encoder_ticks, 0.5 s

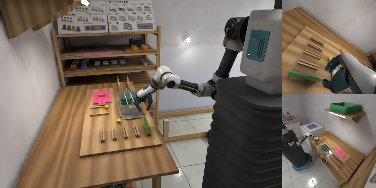R joints -2 13 115 -1 -78 22, 427 -316 132, 1 -1 -100, 95 -30 1, 24, tips 15 27 124, 24 66 125, 6 67 125, -10 40 66, -22 39 60. Torso joints 455. Base. Camera 674 605 630, -22 -89 -39, -97 25 -2
2030,2195,3353,2037,1165,2294,24,15,27,124,24,66,125,6,67,125,-10,40,66,-22,39,60,455,0,0,2048

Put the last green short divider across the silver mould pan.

2018,2161,3377,2113,1175,2129,24,15,26,125,23,66,125,6,67,126,-10,40,65,-21,39,59,455,0,0,2048
